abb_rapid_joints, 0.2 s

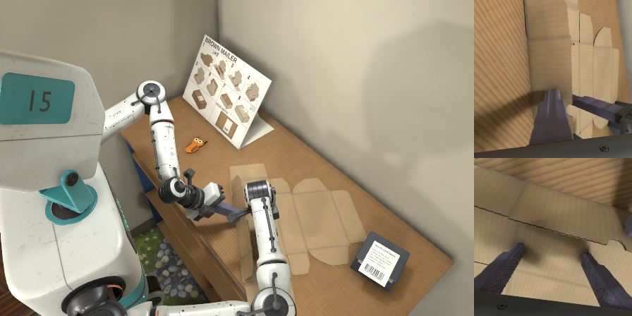R joints 82 25 -89 92 74 -87 82, 509 -94 16, 15 -4 -99, 26 97 0, 94. L joints 95 21 -114 127 33 -75 17, 460 11 46, 68 -20 -70, 68 -17 71, 0. Torso joints 366. Base. Camera 180 -496 979, 32 58 -75, 87 -49 0
T_ROB_R: MoveAbsJ [82.3,24.9,-88.7,91.9,74.3,-87.1,82.4], vmax, fine, tool0;
T_ROB_R: g_MoveTo 94.2;
T_ROB_L: MoveAbsJ [94.9,21.2,-114.4,126.5,32.7,-75.1,16.5], vmax, fine, tool0;
T_ROB_L: g_MoveTo 0.0;
Set_torso [366.4];
Set_base [0.0,0.0,0.0];

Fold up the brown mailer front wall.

T_ROB_R: MoveAbsJ [81.1,25.3,-89.3,91.8,74.1,-86.2,82.3], vmax, fine, tool0;
T_ROB_R: g_MoveTo 95.0;
T_ROB_L: MoveAbsJ [93.7,19.7,-115.4,124.4,31.0,-76.1,16.9], vmax, fine, tool0;
Set_torso [365.5];
